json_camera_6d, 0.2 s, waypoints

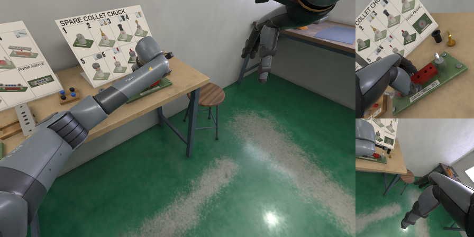R 190 -133 378, 0 69 73, 7 -72 69, 96, tips 17 -13 122, 29 106 123, 6 107 125, -18 107 121. L -148 -165 724, -2 67 74, 59 60 -54, 24, tips 17 -27 123, 25 -68 124, 6 -68 124, -14 -42 57. Base. Camera 453, 0 -69 -73
{"right": {"position": [0.190, -0.133, 0.378], "rotation": [-0.998, -0.048, 0.045, 0.066, -0.725, 0.686], "gripper": 0.096, "thumb": [0.017, -0.013, 0.122], "index": [0.029, 0.106, 0.123], "middle": [0.006, 0.107, 0.125], "ring": [-0.018, 0.107, 0.121]}, "left": {"position": [-0.148, -0.165, 0.724], "rotation": [0.806, -0.428, 0.410, 0.592, 0.602, -0.536], "gripper": 0.024, "thumb": [0.017, -0.027, 0.123], "index": [0.025, -0.068, 0.124], "middle": [0.006, -0.068, 0.124], "ring": [-0.014, -0.042, 0.057]}, "base": [0.000, 0.000, 0.000]}

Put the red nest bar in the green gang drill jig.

{"right": {"position": [0.189, -0.133, 0.378], "rotation": [-0.998, -0.048, 0.045, 0.066, -0.725, 0.685], "gripper": 0.096, "thumb": [0.017, -0.013, 0.122], "index": [0.029, 0.106, 0.124], "middle": [0.006, 0.107, 0.125], "ring": [-0.018, 0.107, 0.121]}, "left": {"position": [-0.148, -0.165, 0.724], "rotation": [0.806, -0.428, 0.409, 0.592, 0.603, -0.535], "gripper": 0.009, "thumb": [0.020, -0.053, 0.115], "index": [0.024, -0.055, 0.120], "middle": [0.006, -0.056, 0.120], "ring": [-0.013, -0.042, 0.057]}, "base": [0.000, 0.000, 0.000]}
